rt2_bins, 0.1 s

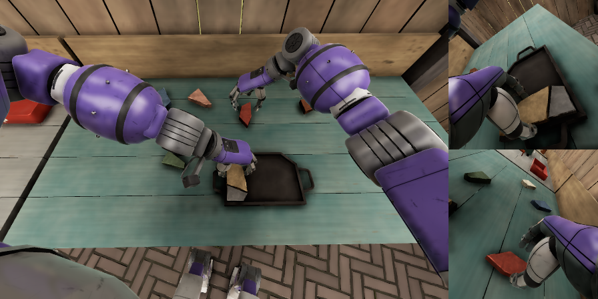R 570 54 48, -1 2 -100, -11 99 2, 49, tips 15 15 124, 24 79 126, 6 79 125, -10 40 66. L 341 36 31, 1 -2 -100, -46 89 -2, 45, tips 16 -14 124, 24 -75 125, 7 -74 125, -10 -43 56. Base. Head 15 60. Camera 151 17 476, 48 13 -86, 26 -97 0

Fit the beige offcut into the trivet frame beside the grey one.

0 129 128 122 128 128 128 143 128 129 128 128 126 128 128 127 128 128 128 128 128 128 128 128 128 128 129 128 129 128 128 127 128 128 127 128 128 128 128 128 128 128 128 128
